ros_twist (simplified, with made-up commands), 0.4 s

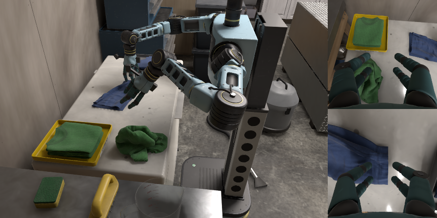R 531 -120 50, 0 6 -100, -10 -99 -6, 42, tips 19 -29 131, 19 29 131, -19 29 131, -19 -30 131. L 437 293 190, 63 1 -78, 5 -100 3, 50, tips 18 33 131, 19 -33 131, -19 -33 131, -19 33 131. Base. Camera 193 1132 764, 10 -80 -59, -99 -13 1

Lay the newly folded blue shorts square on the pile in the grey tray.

right_twist: {linear: {x: 0.001, y: -0.001, z: -0.024}, angular: {x: 0.00, y: 0.00, z: 0.00}}
right_gripper: {position: 0.043}
right_thumb: {thumb_x: 0.000, thumb_y: 0.000, thumb_z: 0.000}
right_index: {index_x: 0.000, index_y: 0.000, index_z: 0.000}
right_middle: {middle_x: 0.000, middle_y: 0.000, middle_z: 0.000}
right_ring: {ring_x: 0.000, ring_y: 0.000, ring_z: 0.000}
left_twist: {linear: {x: 0.000, y: 0.000, z: 0.000}, angular: {x: 0.00, y: 0.00, z: 0.00}}
left_gripper: {position: 0.050}
left_thumb: {thumb_x: 0.000, thumb_y: 0.000, thumb_z: 0.000}
left_index: {index_x: 0.000, index_y: 0.000, index_z: 0.000}
left_middle: {middle_x: 0.000, middle_y: 0.000, middle_z: 0.000}
left_ring: {ring_x: 0.000, ring_y: 0.000, ring_z: 0.000}
cmd_vel: {linear: {x: 0.000, y: 0.000}, angular: {z: 0.000}}
